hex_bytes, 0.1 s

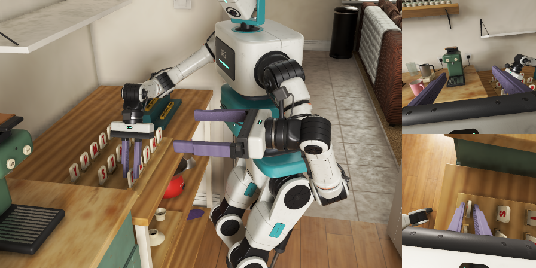R -247 707 1130, -8 93 -37, -98 0 20, 24. L -35 394 803, -95 7 29, 29 -5 96, 128. Base. Camera 760, -1 45 89, 100 3 0

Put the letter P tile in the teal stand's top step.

7FE800806800800800FFF800800800800800800000800800800
